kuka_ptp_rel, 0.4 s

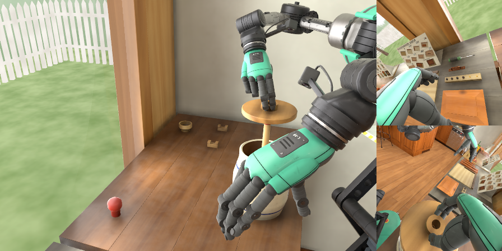R joints 106 71 -96 120 123 -63 -22, 359 -140 336, -22 8 -97, 35 94 0, 36, tips 15 20 124, 23 71 125, 6 69 126, -10 43 56, -22 42 51. L joints 48 42 -18 105 43 -97 24, 539 280 339, 0 0 -100, -100 0 0, 96, tips 15 12 123, 21 -106 124, 4 -106 125, -12 -107 122, -28 -104 102. Torso joints 347. Base. Camera 710 626 652, -16 -89 -42, -98 18 -1

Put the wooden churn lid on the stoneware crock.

R: PTP_REL {A1 -1.06, A2 0.21, A3 -0.39, A4 0.39, A5 -0.83, A6 0.98, A7 -0.41}
R: GRIP(21.0)
